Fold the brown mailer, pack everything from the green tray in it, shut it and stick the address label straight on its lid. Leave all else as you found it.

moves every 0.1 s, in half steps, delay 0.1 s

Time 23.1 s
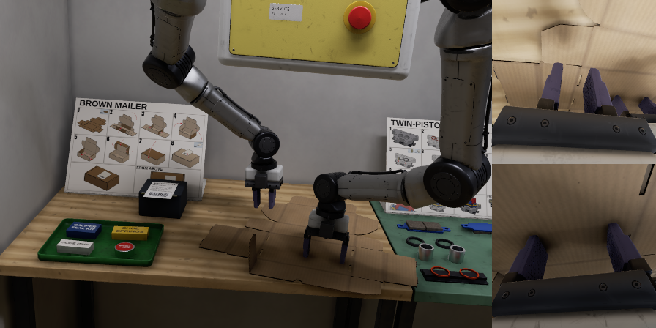C519 R559666550497599487597500475079e609589499 L520653592508600498597491476030e456554574

L472544506e509516491
L492534502
L497528499
L501526497
L504524498
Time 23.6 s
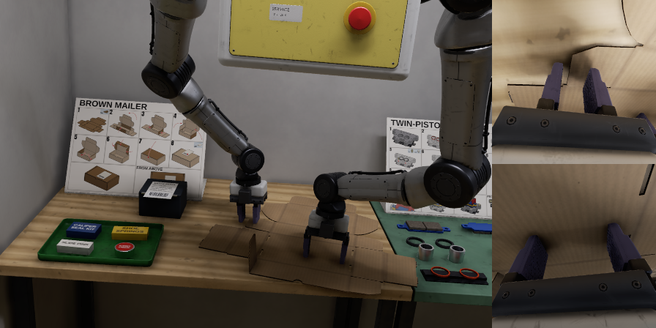C519 R559666550497599487597500475079e609589499 L512665594508600497596491475030e458559570

L510514497
L514508497
L521508493
L527504492
L523498492
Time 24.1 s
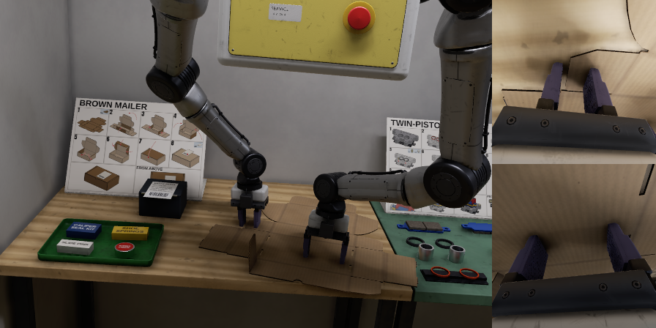C519 R559666550497599487597500475079e610589499 L513667594507600498597493475030e461561569

L514486492
L519466492
L525450491e482470521
L541440487e490468524
L556440481500500496500e502474520
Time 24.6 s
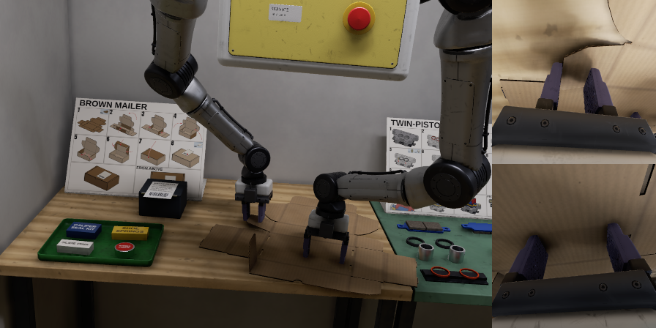C519 R559666550497599487597500474079e610589499 L516661593507600498597493475031e459558572

L573452476498500492500e517488514
L586470474496500488500e531502506
L592496473494500481500e540518494
L586522474493500474500e542532482
L564546479494500472500e537540471
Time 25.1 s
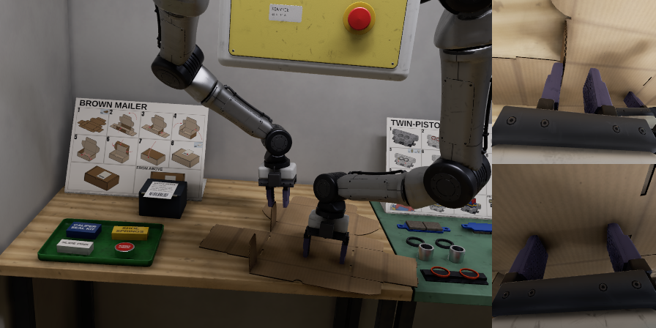C519 R559666550497599487597500474079e609589499 L534649589514599496596486475030e463555575

L544558485494500476500
L533546489496500480500
L517534493498500488500
L504520498499500494500
L502510499
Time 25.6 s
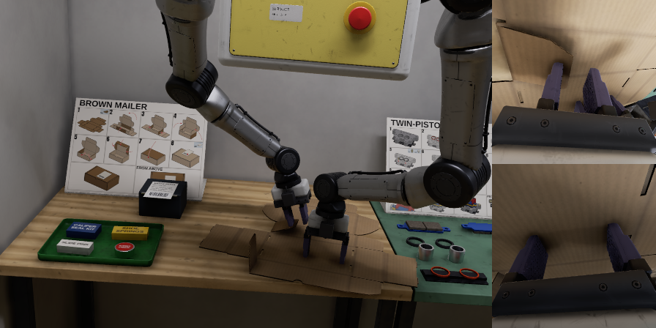C519 R559666550497599487597500474079e609589499 L546660585532594492591467476030e472564568

hold
L499504498
L499504498
L497498499499500503500
L483470502502500512500
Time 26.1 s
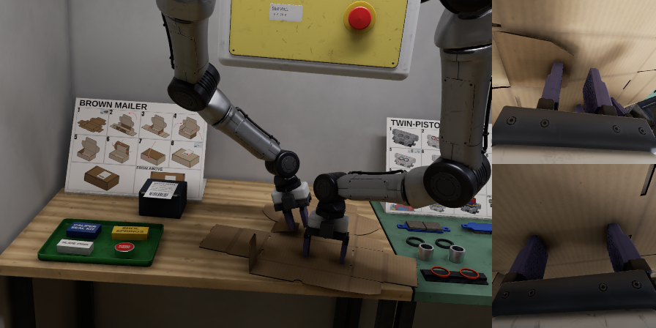C519 R559666550497599487597500474079e609589499 L546662585533594492591466476030e473565567

L468440508506500524500
L455436513507500526500
L450446513505500522500
L447454511504500520500e465458528
L449458512504500516500e470460525
